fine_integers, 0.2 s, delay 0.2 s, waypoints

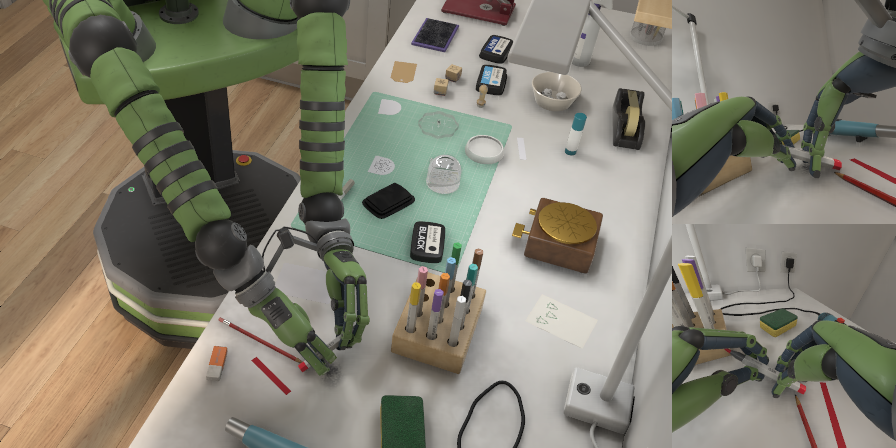R 896 -35 24, 6 43 -90, 99 6 9, 10, tips 14 28 146, 23 53 144, 6 53 144. L 893 6 34, 71 -32 -63, -71 -24 -67, 3, tips 15 -32 147, 23 -55 145, 6 -45 143. Camera 1614 -342 1097, -64 30 -70, 40 92 2
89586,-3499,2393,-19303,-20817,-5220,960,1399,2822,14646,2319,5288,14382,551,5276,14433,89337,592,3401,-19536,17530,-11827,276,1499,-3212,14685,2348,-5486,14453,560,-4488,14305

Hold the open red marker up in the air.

89644,-3466,2385,-19298,-20818,-5271,0,1569,4852,14456,2035,3984,13775,609,4389,13979,89356,657,3375,-19530,17533,-11822,391,1497,-3183,14743,2319,-5608,14457,560,-4585,14308
